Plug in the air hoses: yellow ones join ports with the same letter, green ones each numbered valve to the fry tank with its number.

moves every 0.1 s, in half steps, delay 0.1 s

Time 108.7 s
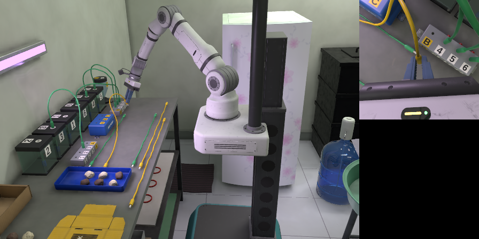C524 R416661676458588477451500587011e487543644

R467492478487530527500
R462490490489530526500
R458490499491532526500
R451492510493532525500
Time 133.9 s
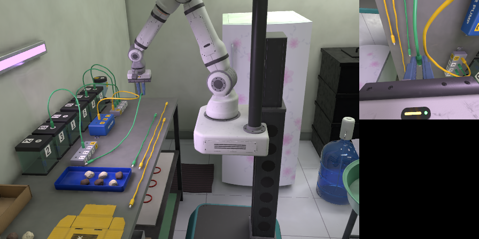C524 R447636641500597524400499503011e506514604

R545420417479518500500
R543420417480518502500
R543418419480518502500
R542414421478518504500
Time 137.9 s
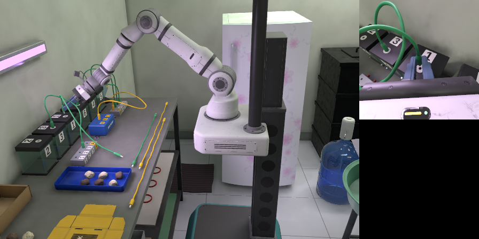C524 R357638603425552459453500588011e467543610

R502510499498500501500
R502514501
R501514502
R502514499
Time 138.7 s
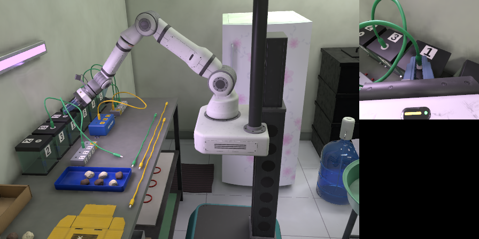C524 R358643603425551459452501588011e464546610

R498544499
R498548499504500491500
R498550499
hold
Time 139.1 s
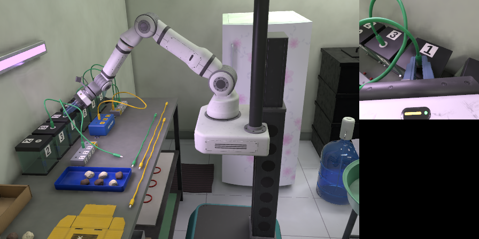C524 R358645603425551458452501588011e463548611

R499540498504502491500
R500526500502502493500
R500512500501500496500
R500502500
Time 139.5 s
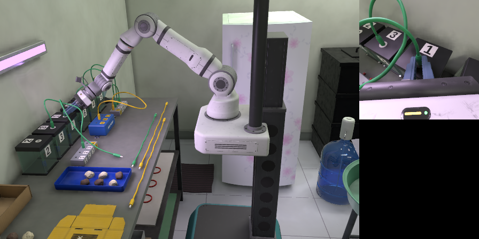C524 R358645603424550459453501588011e464547611

R500496500499500498500
R500494500
hold
hold
R500494500501500502510
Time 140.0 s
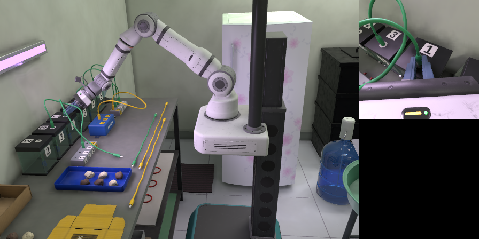C524 R358645603425551459453501588011e464547611

hold
hold
hold
R510496506
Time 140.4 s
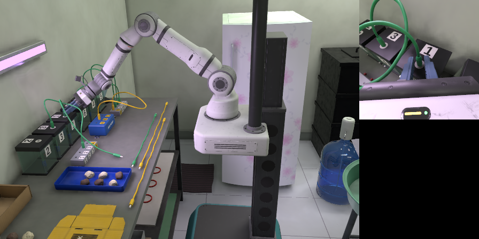C524 R357644603424551459452501588021e464546611

R522484512
R537472519505500496500
R543472521509500487500
R544482517514502475500
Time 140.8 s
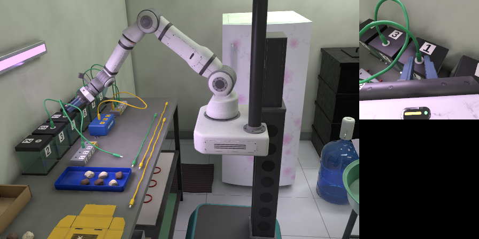C524 R364639606426554460453500588021e469541611

R539498512515504467500
R537510504517504464500
R539520499517506464500
R547524491517508464500
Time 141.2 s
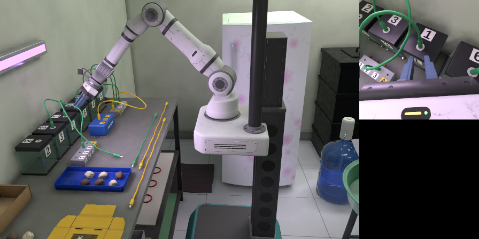C524 R371641607440574470455500589021e474535608

R554528485517510464500
R557532475516512462500
R557534467514514463500
R555534459512514463500
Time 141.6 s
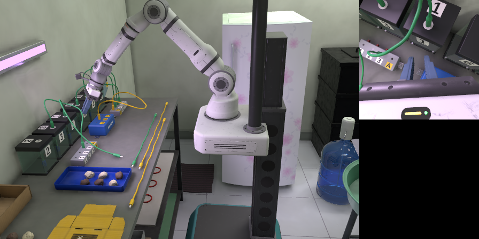C524 R382646603458589483462500593021e476532601

R553534454512514463500
R552534450512516463500
R551534446510518464500
R550534442509518464500
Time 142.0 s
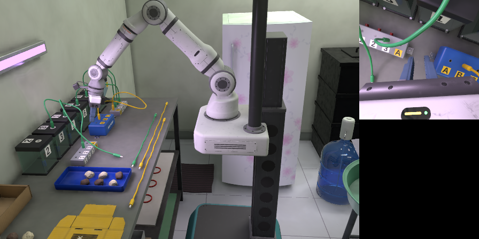C524 R393653593480598494472500596021e474533593

R550532440509518464500
R548530436507520465500
R548530434505520465500
R548526434502520464500
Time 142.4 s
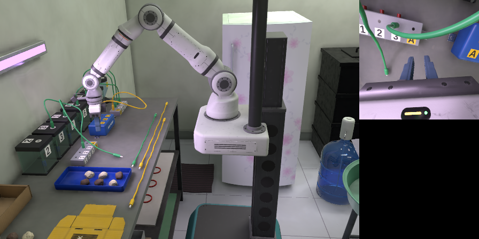C524 R403659581503600501486500599021e469537585

R547524432502520464500
R545518433500522465500
R543514432500522465500
R542512434499520467500
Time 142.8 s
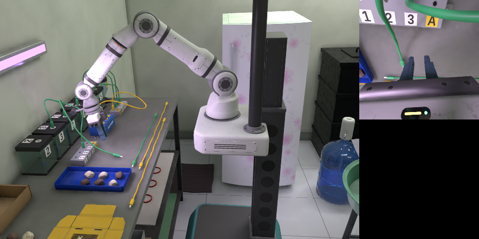C524 R412663568528596500500500600021e464544578

R540516435497518468500
R537522446497516474500
R528530465497512482500
R518526482
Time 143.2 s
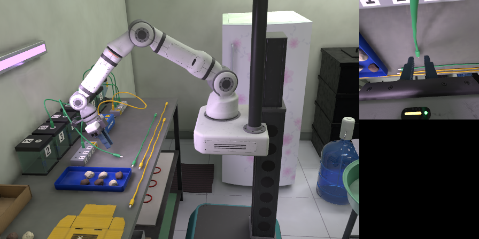C524 R419667558544590496511500599021e461550574

hold
hold
hold
R509514504499500498500
R518526505
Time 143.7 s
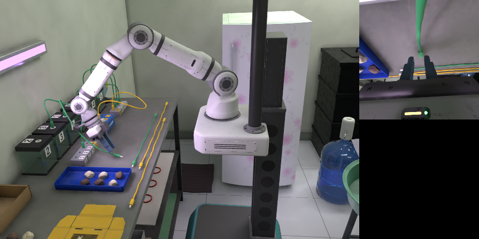C524 R420669556545589495512500599021e459552573

R522534504
R517528501
R512522499
R508516500
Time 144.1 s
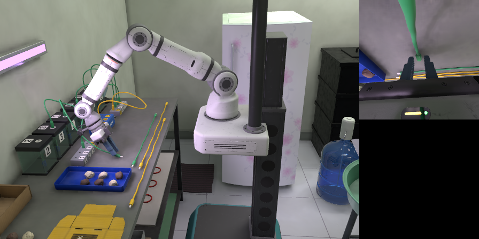C524 R424675557546589494512500599021e458554573

R504510501
R502504499
hold
R500498500500500500479
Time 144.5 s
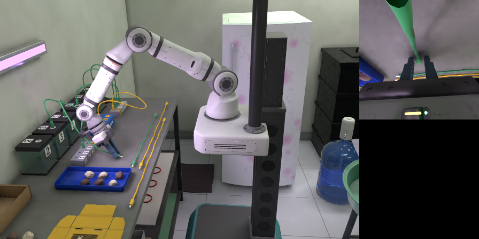C524 R425677557546589494512500599021e458555573

hold
hold
hold
hold
